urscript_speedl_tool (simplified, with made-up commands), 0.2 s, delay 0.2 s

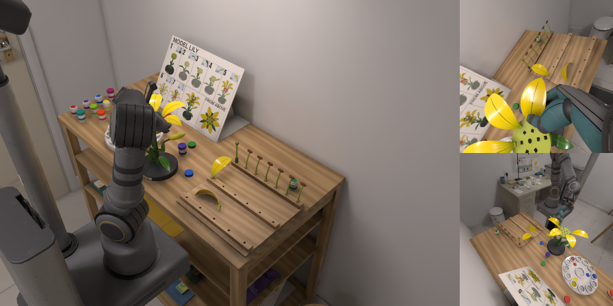R -215 787 1110, -6 48 87, 64 69 -34, 0, tips 14 35 102, 18 48 104, 4 46 102. Base. Camera 1022, 0 64 77, 100 0 0

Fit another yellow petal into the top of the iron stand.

speedl(in_tool([0.000, 0.000, 0.000, 0.00, 0.00, 0.00]), a=5)
rq_move(223)
set_thumb([-0.002, -0.010, 0.000])
set_index([-0.003, 0.006, 0.000])
set_middle([0.003, 0.008, -0.001])
set_base([0.000, 0.000, 0.00])
